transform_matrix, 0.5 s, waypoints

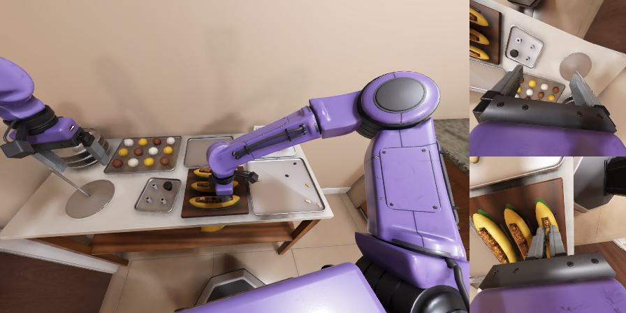R 400 -45 76, 0 1 -100, -99 16 0, 13. L 480 320 265, 0 0 -100, 0 100 0, 94. Base. Camera 127 -17 591, 65 -15 -74, -22 -98 0
right matrix: -0.156 -0.988 0.004 0.400 -0.988 0.156 0.005 -0.045 -0.006 -0.003 -1.000 0.076; gripper: 0.013
left matrix: -1.000 0.000 0.000 0.480 0.000 1.000 0.000 0.320 0.000 0.000 -1.000 0.265; gripper: 0.094
base: 0.000 0.000 0.000

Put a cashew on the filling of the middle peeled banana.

right matrix: -0.157 -0.988 0.004 0.400 -0.988 0.157 -0.001 -0.045 0.000 -0.004 -1.000 0.090; gripper: 0.026
left matrix: -1.000 0.001 0.000 0.480 0.001 1.000 0.000 0.320 0.000 0.000 -1.000 0.265
